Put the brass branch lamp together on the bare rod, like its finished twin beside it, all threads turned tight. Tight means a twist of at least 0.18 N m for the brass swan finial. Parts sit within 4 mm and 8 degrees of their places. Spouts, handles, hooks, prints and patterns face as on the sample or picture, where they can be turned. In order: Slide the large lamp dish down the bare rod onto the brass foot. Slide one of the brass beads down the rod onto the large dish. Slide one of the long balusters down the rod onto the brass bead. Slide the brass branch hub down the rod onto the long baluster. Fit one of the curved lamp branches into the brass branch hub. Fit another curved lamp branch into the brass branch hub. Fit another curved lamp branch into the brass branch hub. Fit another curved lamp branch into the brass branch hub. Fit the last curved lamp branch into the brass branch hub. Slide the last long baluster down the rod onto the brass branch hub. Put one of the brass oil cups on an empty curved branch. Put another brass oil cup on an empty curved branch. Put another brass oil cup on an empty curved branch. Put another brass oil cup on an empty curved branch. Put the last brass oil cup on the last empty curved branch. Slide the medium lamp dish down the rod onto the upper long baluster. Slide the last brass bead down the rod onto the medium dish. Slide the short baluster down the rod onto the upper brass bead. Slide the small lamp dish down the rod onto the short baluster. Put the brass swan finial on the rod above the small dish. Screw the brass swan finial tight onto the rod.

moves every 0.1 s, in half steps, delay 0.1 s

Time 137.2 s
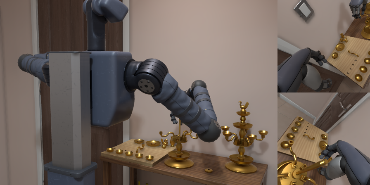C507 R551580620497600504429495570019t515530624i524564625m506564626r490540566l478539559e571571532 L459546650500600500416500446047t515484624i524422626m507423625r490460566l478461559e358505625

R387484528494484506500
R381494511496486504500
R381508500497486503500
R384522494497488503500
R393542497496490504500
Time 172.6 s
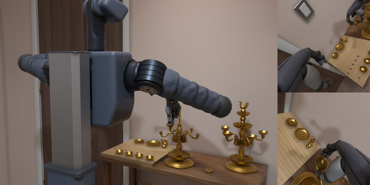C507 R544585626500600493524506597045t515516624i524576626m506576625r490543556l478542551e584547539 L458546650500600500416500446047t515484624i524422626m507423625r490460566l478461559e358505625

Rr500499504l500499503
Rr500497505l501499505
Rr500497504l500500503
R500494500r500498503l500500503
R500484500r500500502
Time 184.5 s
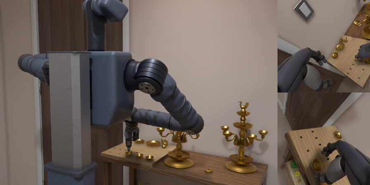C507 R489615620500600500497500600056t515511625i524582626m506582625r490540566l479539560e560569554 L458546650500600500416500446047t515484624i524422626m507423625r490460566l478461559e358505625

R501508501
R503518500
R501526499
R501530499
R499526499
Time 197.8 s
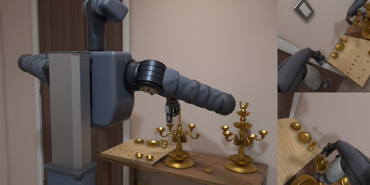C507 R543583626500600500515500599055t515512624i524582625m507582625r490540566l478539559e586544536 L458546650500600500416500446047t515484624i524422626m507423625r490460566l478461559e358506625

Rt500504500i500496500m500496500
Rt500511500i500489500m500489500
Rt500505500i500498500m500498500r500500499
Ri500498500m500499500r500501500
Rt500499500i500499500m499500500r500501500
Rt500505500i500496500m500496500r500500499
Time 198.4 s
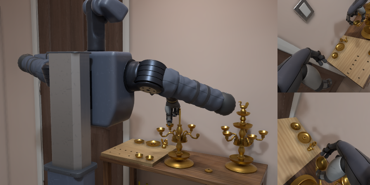C507 R543583626500600500515500599044t515518625i524577625m507577625r490540566l478540559e586544536 L458546650500600500416500446047t515484624i524422626m507423625r490460566l478461559e358506625

Rt500503500m500497500r500499500
Rt500501500i500499500m501500500
Rt500505499i500497500m500498500r500500499l500500499
Rt500502500i500498500m500497500r500501500l500499500
Rt500503500m500498500
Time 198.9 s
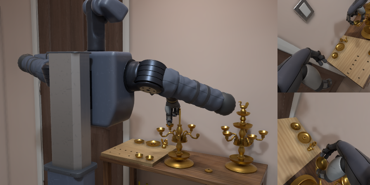C507 R543583626500600500515500599034t515523624i524572625m507573625r490540565l478539559e586544536 L458546650500600500416500446047t515484624i524422626m507423625r490460566l478461559e358506625

Rt500506499i499497499m500497499r500500498l501500498
Rt500499500i500499500m500498500r500500501l501500500
Ri500501500r500500501
hold
Ri500501500
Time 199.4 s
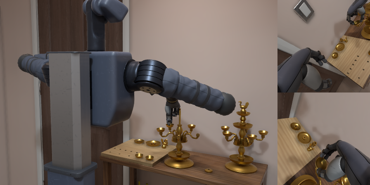C507 R543583626500600500515500599033t515524624i524571625m507572625r490540566l479539559e586544536 L458546650500600500416500446047t515484624i524422626m507423625r490460566l478461559e358506625

Rm499498500
hold
R499494499
R499484499
R500470500
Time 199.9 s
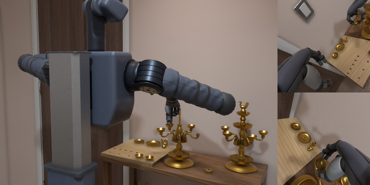C507 R543582625500600500515500599033t515523624i524571625m506570626r490540566l479539559e586544536 L458547650500600500416500446047t515484624i524422626m507423625r490460566l478461559e358506625

R501460501501500499500m501500500
R503458503504500496500m501501500
R503464503506500494500
R504478501506500494500
R503494500
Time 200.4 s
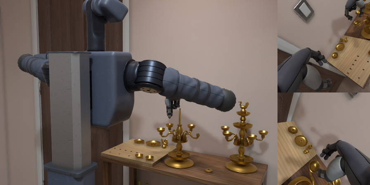C507 R543572626503600503515496599033t515523624i524571625m507571626r490540566l479539559e587541537 L458546650500600500416500446047t515484624i524422626m507423625r490460566l478461559e358506625

R501504501
hold
hold
hold
R499500499500502500500t500499500m500501500
R499502499500504500500t500497500i500503500m500503500
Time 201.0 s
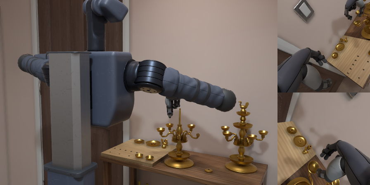C507 R544573626504600504515495599033t515523624i524571625m507571626r490540566l479539559e587541537 L458546650500600500416500446047t515484624i524422626m507423625r490460566l478461559e358506625

R500504500499506501500
R500506500499508501500t500496500i500504500m500504500
R499508499497508503500t500496500i500503500m500503500
R499508499497510503500t500496500i500503500m500503500
R500508500497512503500t500496500i500504500m500504500
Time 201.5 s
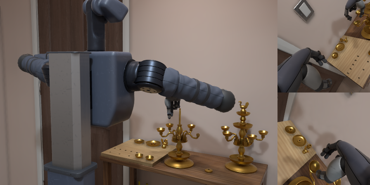C507 R543574626503600502520497598042t515518624i524576625m507576626r490540566l479539559e587542538 L458546650500600500416500446047t515484624i524422626m507423625r490460566l478461559e358506625

R497508500497512503500t500497500
R497508500499510501500t500496500i500504500m500504500
R499506499499508501500
R500504500499506501500t500497500i500503500m500502500
R500504500
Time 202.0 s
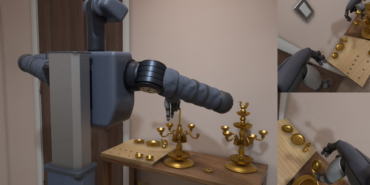C507 R543576626501600500530500595053t515513624i524581625m507581626r490540566l479539559e585543540 L458547650500600500416500446047t515484624i524422626m507423625r490460566l478461559e358506625

Ri500501500
hold
hold
R500506497
R500516497500502503500
R500526500
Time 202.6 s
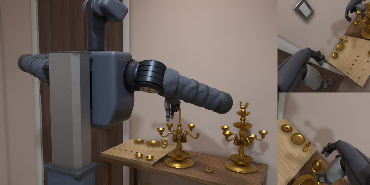C507 R543577626501600500531500595056t515511624i524582625m507582626r490540566l479539559e585544540 L458546650500600500416500446047t515484624i524422626m507423625r490460566l478461559e358506625

R500530500
R500526500
R500516500
R501508499
hold
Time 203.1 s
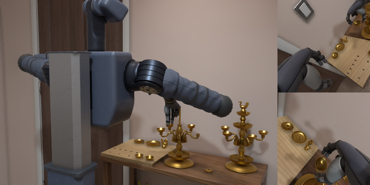C507 R543584626499600500532500595056t515511624i524582625m507582626r490540566l479539559e584547538 L458546650500600500416500446047t515484624i524422626m507423625r490460566l478461559e358506625

R500500500
Rt500505500i500496500m500495500
Rt500511500i500488500m500489500
Rt501505500i500498500m499498499r500500499
Rt500501500i500498500m500497500r499500500
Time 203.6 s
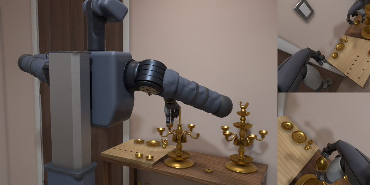C507 R543584626499600500532500595042t515518624i524575625m507575626r490541566l479539559e584547538 L458546650500600500416500446047t515484624i524422626m507423625r490460566l478461559e358506625

Rt500503500i500496500m500499500
Ri500495500m500500501r500500501
Rt500501500i500499500m500499500
Rt500504499i500499500m500496499r500500499
Rt501506499i499498500m500495499r500500497l500500498
hold
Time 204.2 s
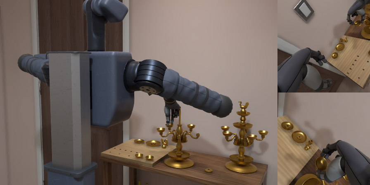C507 R543584626499600500532500595038t515520624i524573625m506574626r490540566l479539559e584547538 L458546650500600500416500446047t515484624i524422626m507423625r490460566l478461559e358506625

Rt500505499i500497499m500496499r500500497l501500497
Rt500504499m500496499r500500497
Ri500498500r500500497l501501498
R500500500t500502500r500501497l500501498
R500492500t500500501i500500501m500498500e503488503
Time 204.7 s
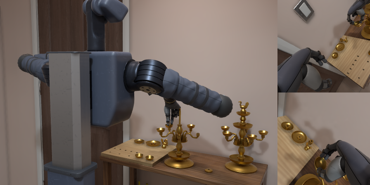C507 R543584626499600500532500595030t515525623i523569625m507571625r490540561l479539555e584547538 L458546650500600500416500446047t515484624i524422626m507423625r490460566l478461559e358506625

R501480499i500501500r500501499
R501466499t500502500i500499500
R503458500501500501500t500497500i500501500m500502500r500499506l500499505
R507458501504500504500
R510464501503500506500
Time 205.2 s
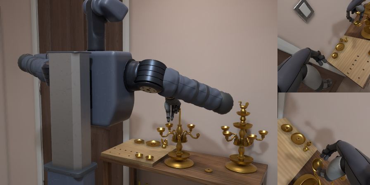C507 R543577626499600501532500595029t515526624i523569625m507569625r490541561l479539555e585543539 L458547650500600500416500446047t515484624i524422626m507423625r490460566l478461559e358505625

R507482501501500504500r500500502
R504500501l500500501
hold
hold
hold
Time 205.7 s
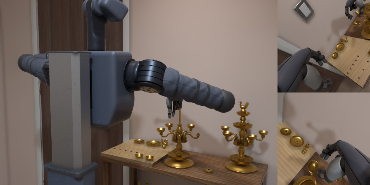C507 R545573626496600502532499595033t515523624i523570625m507571625r490540566l478539560e586542538 L458546650500600500416500446047t515484624i524422626m507423625r490460566l478461559e358505625

Rt500499500i500501500m500501500
R499502499t500497500i500503500m500503500
R497504500i500503500
R496506499499500499500t500496500i500505500m500504500
R496508499t500496500m500503500
R494508500500500497500t500496500i500504500m500504500
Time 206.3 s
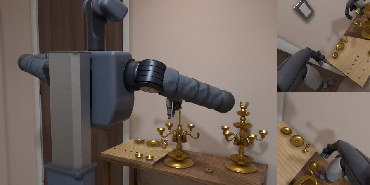C507 R544574626497600501532500595041t515519624i523575625m507575625r490540566l478539560e586542538 L458546650500600500416500446047t515484624i524422626m507423625r490460566l478461559e358505625

R494508500499500496500t500496500i500504500m500504500
R496508499t500496500m500504500
R497508500499498499500t500496500i500504500m500504500
R497506500499498499500t500497500
R497504500500500497500t500498500
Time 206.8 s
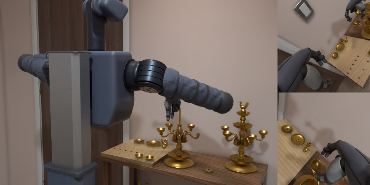C507 R543577626499600500531500595054t515513624i523581625m507582625r490540566l478539560e585543540 L458546650500600500416500446047t515484624i524422626m507423625r490460566l478461559e358505625

hold
hold
hold
R499508499
R500518497497500500500
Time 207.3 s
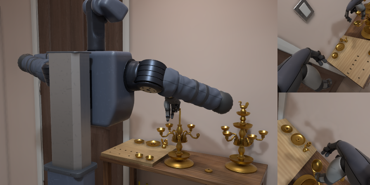C507 R543577626500600501532499595055t515512624i523582625m507582625r490540566l478539560e585544540 L458546650500600500416500446047t515484624i524422626m507423625r490460566l478461559e358505625

R501526499
R500530500
R500526500
R500516500
R500508500
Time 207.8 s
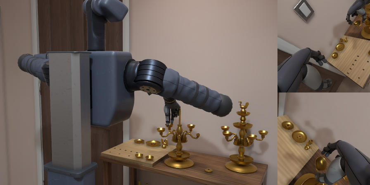C507 R543584626500600499532501595055t515512624i523582625m507582625r490540566l478539560e584546539 L458546650500600500416500446047t515484624i524422626m507423625r490460566l478461559e358505625

hold
hold
Rt500505500i500496500m500496500
Rt500511500i500489500m500489500
Rt500505500i500498500m500498500r500500499l501500499
Ri500498500m500498500r499500500l501500500
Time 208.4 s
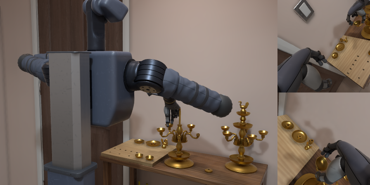C507 R543585626500600499532501595046t515517624i523577625m507577625r490540566l478539560e584547539 L458546650500600500416500446047t515484624i524422626m507423625r490460566l478461559e358505625

Rt500503500i500496500m500496500
Rm500495500
Rt500504500m500496500
Ri500499500m500499500
Rt501508499i500497499m500498499r501500497l500500498
Rm499497499l501500497
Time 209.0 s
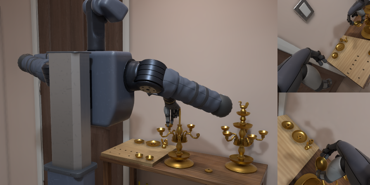C507 R543585626500600499532501595039t515520624i524573626m507573626r490540566l479539560e584547539 L458546650500600500416500446047t515484624i524422626m507423625r490460566l478461559e358505625

Rt501509499i499494499m499495499r500500497
Rm500495499r500500497l501501497
Rr500500497
Rt500509498r500500497l500500498
Rr500500497l500500498
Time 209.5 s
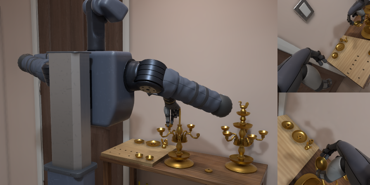C507 R543585626500600499532501595037t515520625i524572625m506572625r490540561l479540555e584547539 L458546650500600500416500446047t515484624i524422626m507423625r490460566l478461559e358505625

R500498500
R500490500r500501498l500501498
R500480500
R501468499
R503458500t500495502i501503501m500502501r500500508l500499507
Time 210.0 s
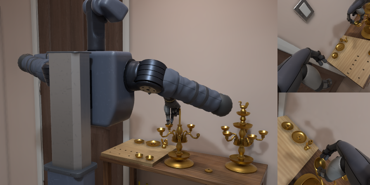C507 R543582626500600499532501595025t515528623i523567625m506569624r491541558l479540552e584546539 L458546650500600500416500446047t515484624i524422626m507423625r490460566l478461559e358505625

R507456504t500494502e508476506
R510464504e506474508
Ri500501500
hold
hold
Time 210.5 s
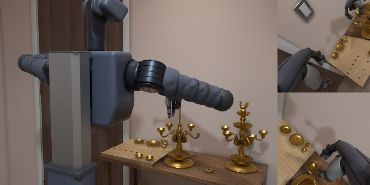C507 R544573626500600499532501595033t515523625i524571626m506571625r491541566l479539559e586541541 L458547650500600500416500446047t515484624i524422626m507423625r490460566l478461559e358505625

Rt500499500i500501500
R499502499t500497500i500503500m500503500
R499504499
R497506500t500497500i500503500
R496508499t500496500i500504500m500503500
R496508499i500503500
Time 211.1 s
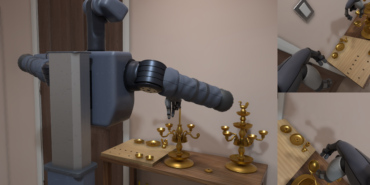C507 R544575626500600499532501595041t515519625i524575626m506575625r491541566l479539559e586542540 L458546650500600500416500446047t515484624i524422626m507423625r490460566l478461559e358505625

R496508499t500495500i500504500m500505500
R496508499t500497500i500502500m500503500
R497508497t500495500i500504500m500505500
R497508497t500497500m500503500
R499506499503500500500t500497500i500503500m500503500
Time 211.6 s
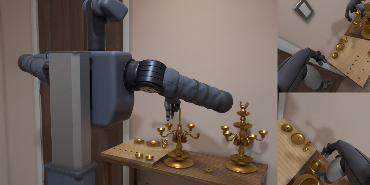C507 R543577626500600499532501595052t515513625i524580626m507580626r491541566l479539559e585543540 L458546650500600500416500446047t515484624i524422626m507423625r490460566l478461559e358505625

hold
hold
hold
R499508499
R499518499497502500500
R500526500
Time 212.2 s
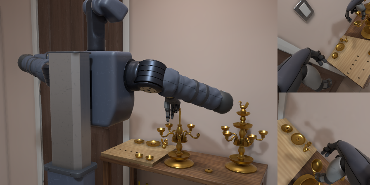C507 R543578626500600500532500595056t515512625i524582626m507582626r491541566l479539559e585544539 L458546650500600500416500446047t515484624i524422626m507423625r490460566l478461559e358505625

R500528500500500500500
R500526500
R500518500
R500508500
hold
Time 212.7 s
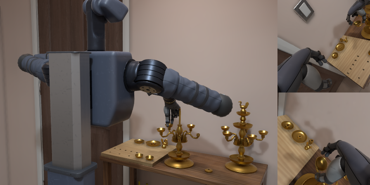C507 R543585626500600499532501595056t515511625i524582626m507582626r491541566l479539559e584546539 L458546650500600500416500446047t515484624i524422626m507423625r490460566l478461559e358505625

hold
Rt500505500i500496500m500495500
Rt500507500i500492500m500492500
Rt501505499i500498499m500498499r500500499
Rt500502500i500497500m500497500r499500500
Rt500504500i500495500m500495500
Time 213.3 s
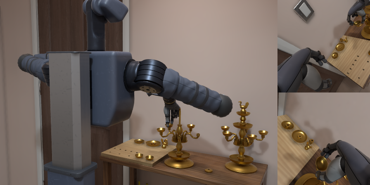C507 R543585626500600500532500595044t515517625i524576625m507577625r491541566l479539559e584547539 L458546650500600500416500446047t515484624i524422626m507423625r490460566l478461559e358505625

Ri500495500m500495500
Rt500504500i500496500m500496500
Rt500504499i500499499m500499499
Rt501508499i499497500m500497499r500500497l500500497
Rl501500497
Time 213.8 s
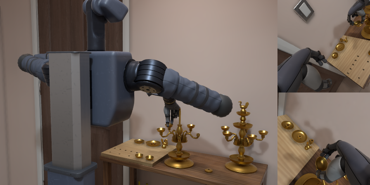C507 R543585626500600500532500595039t515520624i524573625m507573625r490541566l478539559e584547539 L458546650500600500416500446047t515484624i524422626m507423625r490460566l478461559e358505625

Rt501509498i499495499m500495499r500500497
Ri500494499m500494499r500500497l501501498
Rl501501498
Rt500509499r500500497l500500498
Rr500501497l500500498
R500498500
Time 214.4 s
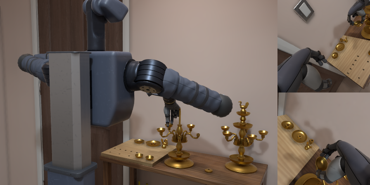C507 R543585626500600500532500595037t515520624i524572625m507572625r490540560l479540555e584547539 L458546650500600500416500446047t515484624i524422626m507423625r490460566l478461559e358505625

R500490500r500501497l500501498
R500478500
R500466500
R503458500499500501500r500501499l500501499
R508458503
